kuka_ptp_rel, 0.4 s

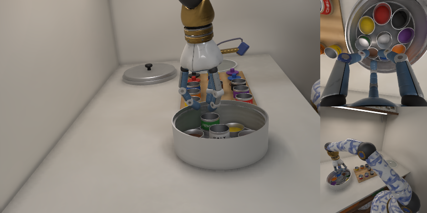R joints -31 46 3 61 -5 78 -31, 547 293 98, -4 -8 -100, 41 91 -9, 24, tips 0 -20 147, 17 10 147, -17 10 146. Torso joints 459. Base. Camera 547 1025 388, 13 -92 -37, -99 -10 -10

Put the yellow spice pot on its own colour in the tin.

PTP_REL {A1 8.55, A2 -4.38, A3 -0.74, A4 8.46, A5 -0.51, A6 -5.61, A7 -18.47}
GRIP(24.9)
SET_index({index_x 1.4, index_y -0.4, index_z 0.4})
SET_torso({t1 -1.1})
